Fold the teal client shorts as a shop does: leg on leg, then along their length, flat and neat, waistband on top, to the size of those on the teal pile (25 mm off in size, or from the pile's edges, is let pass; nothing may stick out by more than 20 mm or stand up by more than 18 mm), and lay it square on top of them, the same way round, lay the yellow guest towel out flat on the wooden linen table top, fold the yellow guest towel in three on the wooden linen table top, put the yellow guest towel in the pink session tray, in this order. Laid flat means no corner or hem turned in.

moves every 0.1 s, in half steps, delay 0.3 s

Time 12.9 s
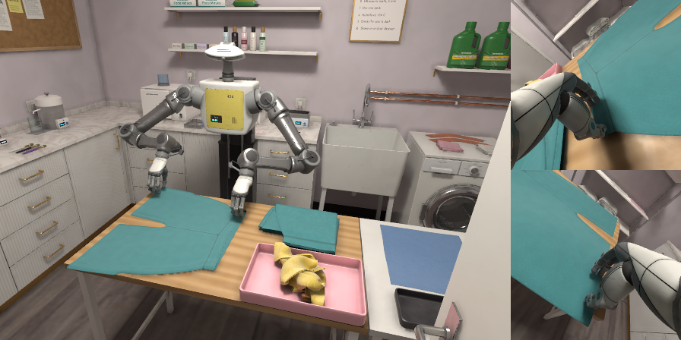C523 R389672597500600498475498403048t513519634i525583636m506583635r489584631e328629682 L486672549500600498525502597048t513481634i525417636m506417635r489416631e569640617

L500502500
R500502502 L500504502
R500502502 L502506502
L502506502
R502500502 L502504502
L500504502
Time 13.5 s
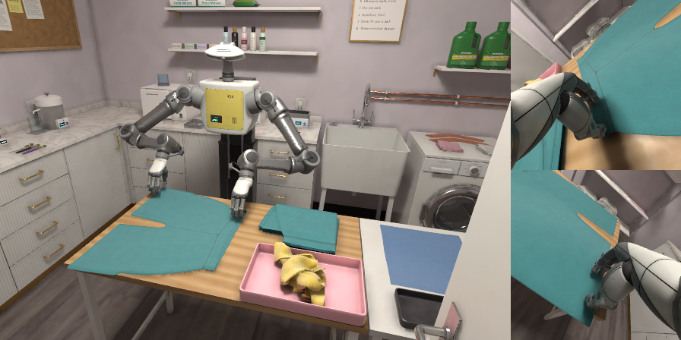C523 R389672597500600498475498403048t513519634i525583636m506583635r489584631e328629682 L486673549499600498525502597048t513481634i525417636m506417635r489416631e569640618

R500502502
R500502500
L500500500
R502500502
L500502502
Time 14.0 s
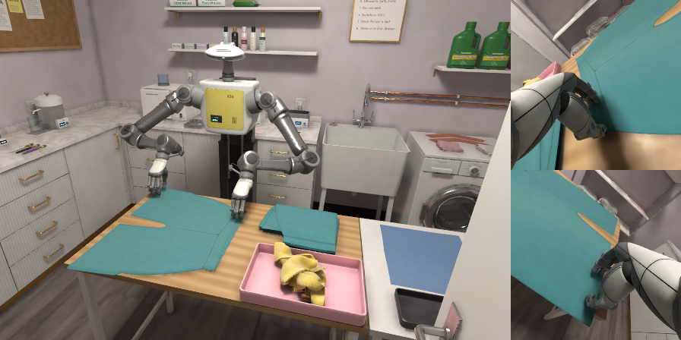C523 R388673597500600498475498403048t513519634i525583636m506583635r489584631e328629682 L486674549500600498525502597048t513481634i525417636m506417635r489416631e568641618

R502500502 L502502502
R500500500 L502504502
R500502502 L502504502
L500504502
hold
